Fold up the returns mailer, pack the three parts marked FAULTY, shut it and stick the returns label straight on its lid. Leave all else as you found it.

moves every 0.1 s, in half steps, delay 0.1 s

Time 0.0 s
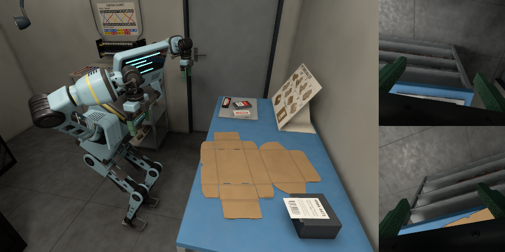C532 R444618436500600500532500595110e374581411 L489621593500600500532500595110e436586646

hold
R500498500 L500498500
R500490500e497490503 L500490500e510502507
R498480499e496478505 L498480499e517498512
R497470501e494468505 L499472502e515488511
R499462502e496462505 L499464502e512478508
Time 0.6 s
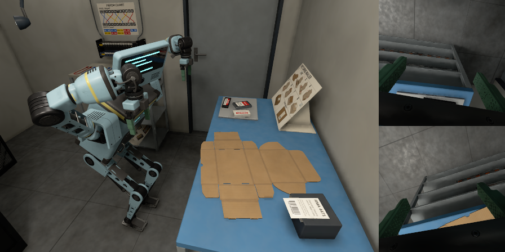C532 R444615436500600500532500595110e373577412 L489618593501600500532500595110e439585648

R500456500e498456508 L498454499e509470505
R500450500e497454510 L501448498e508466502
R500450500e495456509 L500450500501500498500e504464501
R500456500e496458505 L500458500e501464503
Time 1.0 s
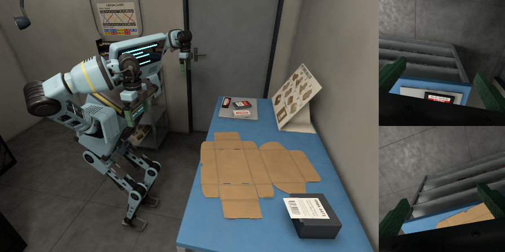C532 R444605436501600500532500595110e373570413 L489608594501600500532500595110e440579648

R500460500501500498500e495458503 L500460500e501464503
R500460500e494458505 L500460500e502462501
R500458500498500499500e496458505 L500458500e500462500
R500460500e498458506 L500460500e500462500
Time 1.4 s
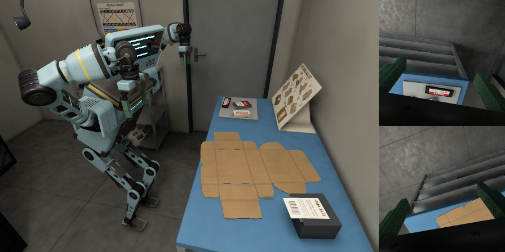C532 R444596436501600500532499595110e372560415 L489599594502600500532500595110e441571648

R499458502e496458505 L500458500e497460501
R497460501e496456505 L497460501e497460501
R498458499e494456505 L497458501e497458501
R500458500e494456505 L500458500498500499500e497458501
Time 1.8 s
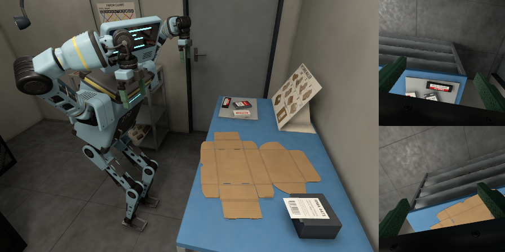C532 R444585437501600499532500595110e371548416 L488588594501600500532500595110e440560648

R500458500e496454507 L500458500e496456501
R499456502501500498500e494454506 L498456499e496456501
R497458501e492454506 L498458499e496454501
R498460499e494452506 L500460500501500498500e494454500
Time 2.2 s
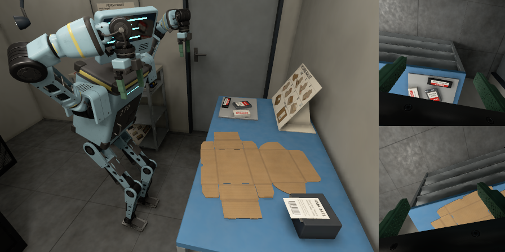C532 R443576437502600499532500595110e370538418 L488579594502600499532501595110e440550648

R500460500e496452507 L499460502e494452500
R500458500e495450509 L499458502e492450500
R498458499e493450508 L500458500e490448499
R500458500e495450511 L498458499e490448497
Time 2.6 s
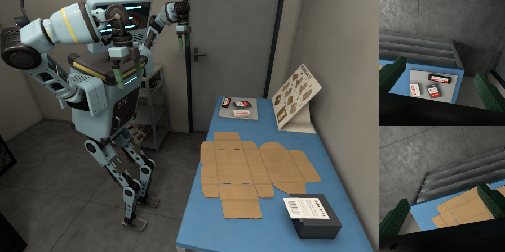C532 R443566437502600499532500595110e369527419 L488569594503600499532500595110e438539648

R500460500e495452511 L498460499e490450497
R502464501e496454511 L502464501e491450495
R502470501e498456512 L504470499e489450495
R504478499499500502500e500458513 L504478499499500502500e490452493
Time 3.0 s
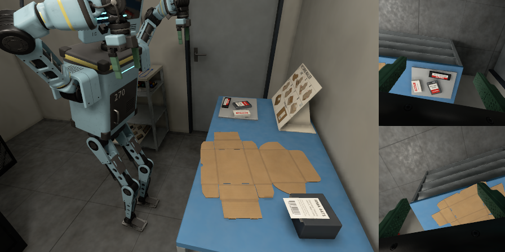C532 R443558437502600499532500595110e368517422 L488561594502600499532500595110e435528647

R505488497e503472509 L504488499501500503500e496466492
R507500498501500503500 L507500498501500503500
R507508498
R503500499 L503498499
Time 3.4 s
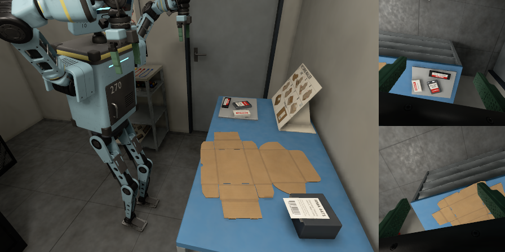C532 R444557436500600500532500595110e370513423 L489560593500600500532500595110e436524645

hold
hold
hold
B501499500
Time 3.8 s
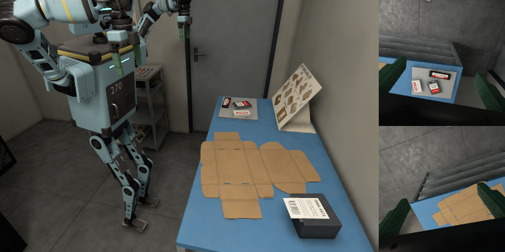C532 R444556436500600500532500595110e370513423 L489559593500600500532500595110e436524645

B504495501
B508491503
L499498496 B513487505
B517483506
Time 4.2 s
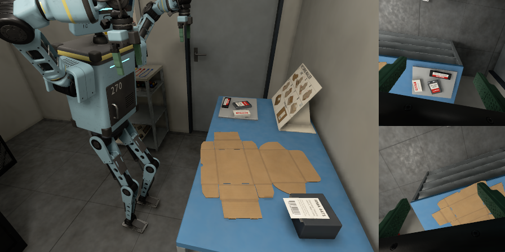C532 R446556435500600500532500595110e371513421 L490559592501600499531501595110e436524643

B520479507
B522475508
B525472509
B528470509
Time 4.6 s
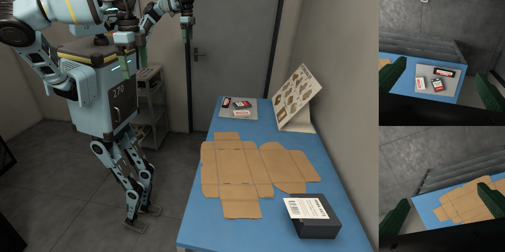C532 R453556425500600500530500595110e379513409 L494559583500600499529500596110e439524634

B531468510
B532466511
B533464512
B534463512
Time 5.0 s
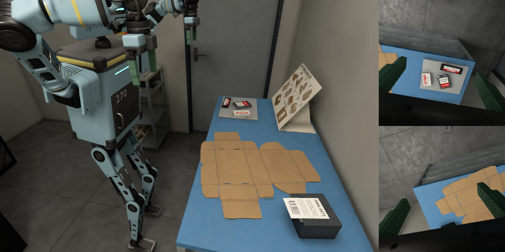C532 R467556407500600500526500596110e394513387 L502559567501600499526500597110e446524613

B535463512
B535463512
B535463512
B534464512
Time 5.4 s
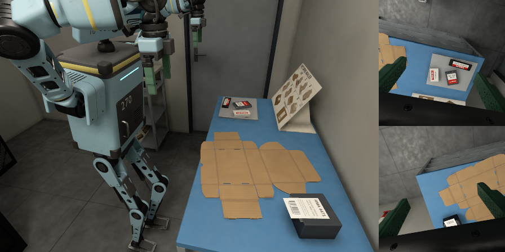C532 R480556390500600500523500597110e409513367 L510559551501600500522500597110e452524595

B532466511
B530468510
B528470509
B525473509
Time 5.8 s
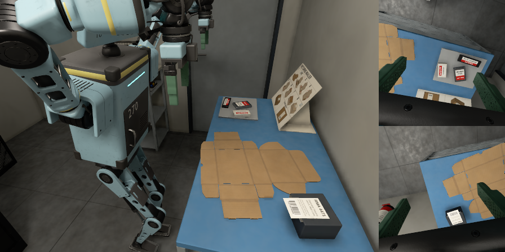C532 R493556376500600500520500598110e420513354 L517559538501600500519500598110e457524583

B522476508
B519480507
B516483505
B512487504
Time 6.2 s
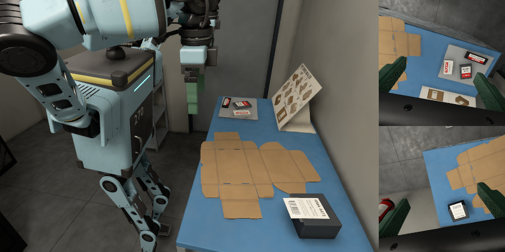C532 R503556366500600500518500598110e430513342 L523559528501600500517500599110e462524572

B508491503
B504496502
hold
hold
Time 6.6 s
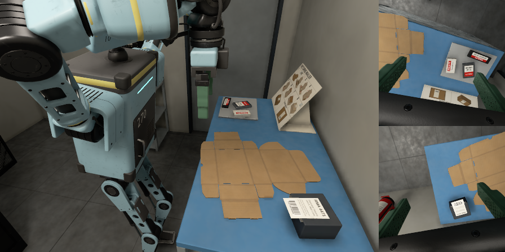C532 R507556362500600500517500599110e435513337 L526559524501600500516500599110e464524567

hold
hold
hold
hold
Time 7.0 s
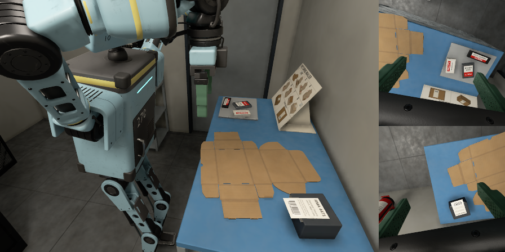C532 R506556362500600500517500599110e435513337 L525559525501600500516500599110e464524567

hold
hold
hold
R499500496
